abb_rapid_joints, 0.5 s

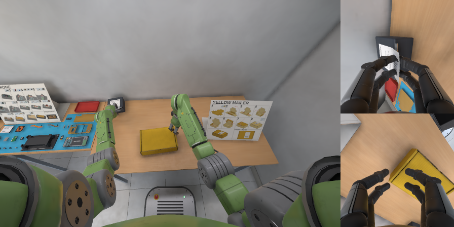R joints -20 -13 71 42 137 124 19, 486 -47 157, 0 0 -100, -75 67 0, 34, tips 19 -25 146, 18 25 147, -18 25 146, -18 -25 147. L joints 24 16 18 47 24 -39 -9, 692 427 83, 73 17 -66, -65 -15 -75, 0, tips 18 3 146, 18 -10 145, -18 -9 146, -18 5 145. Torso joints 810. Base. Head 0 55. Camera 106 1 865, 57 0 -82, 0 -100 0
T_ROB_R: MoveAbsJ [-20.4,-13.3,71.2,41.9,136.8,123.8,19.1], vmax, fine, tool0;
T_ROB_R: g_MoveTo 33.8;
T_ROB_R: Set_thumb [18.6,-24.8,146.2];
T_ROB_R: Set_index [18.4,24.9,146.5];
T_ROB_R: Set_middle [-18.4,24.6,146.4];
T_ROB_R: Set_ring [-18.4,-24.9,146.5];
T_ROB_L: MoveAbsJ [23.5,15.7,18.3,47.1,23.8,-39.2,-8.5], vmax, fine, tool0;
T_ROB_L: g_MoveTo 0.0;
T_ROB_L: Set_thumb [18.3,3.3,145.8];
T_ROB_L: Set_index [18.4,-9.7,145.4];
T_ROB_L: Set_middle [-18.4,-8.7,146.2];
T_ROB_L: Set_ring [-18.4,4.7,145.0];
Set_torso [809.6];
Set_base [0.0,0.0,0.0];
Set_head [0.0,55.0];

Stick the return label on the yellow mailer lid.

T_ROB_R: MoveAbsJ [-20.4,-13.4,71.3,42.0,136.8,123.8,19.1], vmax, fine, tool0;
T_ROB_R: g_MoveTo 33.9;
T_ROB_R: Set_thumb [18.6,-24.5,146.5];
T_ROB_R: Set_index [18.4,24.8,146.6];
T_ROB_R: Set_middle [-18.4,24.5,146.5];
T_ROB_R: Set_ring [-18.4,-24.8,146.6];
T_ROB_L: MoveAbsJ [23.9,8.6,24.5,54.3,24.6,-47.0,-4.6], vmax, fine, tool0;
T_ROB_L: Set_thumb [18.3,-4.1,142.0];
T_ROB_L: Set_index [18.4,1.2,140.5];
T_ROB_L: Set_middle [-18.4,5.5,139.9];
T_ROB_L: Set_ring [-18.4,-4.0,140.6];
Set_base [-0.2,-0.1,0.0];
